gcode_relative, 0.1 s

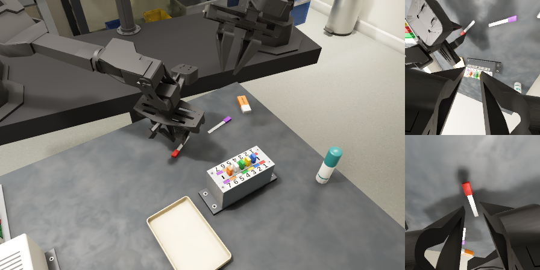R 437 -12 33, -8 20 -98, -75 -66 -8, 24. L 439 108 195, 37 -41 -84, 24 91 -34, 24. Camera 878 -126 534, -63 25 -74, 37 93 -1

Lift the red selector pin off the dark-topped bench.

T1 G91 G1 X-0.6 Y1.4 Z-6.8 A-0.3 B0.2 C-0.2 S23.9
